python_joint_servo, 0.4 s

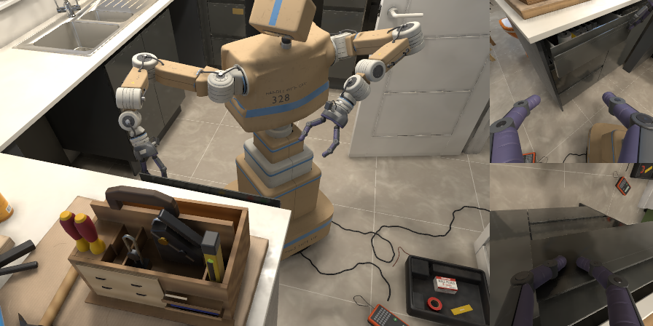R joints 84 140 -80 115 -62 23 31, 148 -604 828, 49 6 -87, 63 66 41, 14, tips 0 -15 146, 0 15 147. L joints 121 14 -106 109 -22 2 -155, 380 -111 944, 14 -79 -60, -98 -17 0, 89, tips 0 53 146, 0 -53 147. Torso joints 338. Camera 1066 -712 1738, -64 32 -70, 48 88 -4
right.servo_j([1.471, 2.447, -1.392, 2.011, -1.086, 0.400, 0.542])
right.gripper.move(0.014)
right.move_thumb(0.000, -0.015, 0.146)
right.move_index(0.000, 0.015, 0.147)
left.servo_j([2.120, 0.244, -1.850, 1.894, -0.385, 0.038, -2.699])
left.gripper.move(0.089)
left.move_thumb(0.000, 0.053, 0.146)
left.move_index(0.000, -0.053, 0.147)
torso.move(0.338)

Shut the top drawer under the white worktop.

right.servo_j([1.541, 2.422, -1.430, 2.079, -0.980, 0.142, 0.598])
right.gripper.move(0.015)
right.move_thumb(0.000, -0.016, 0.146)
left.servo_j([2.138, 0.260, -1.849, 1.904, -0.401, 0.052, -2.693])
left.gripper.move(0.090)
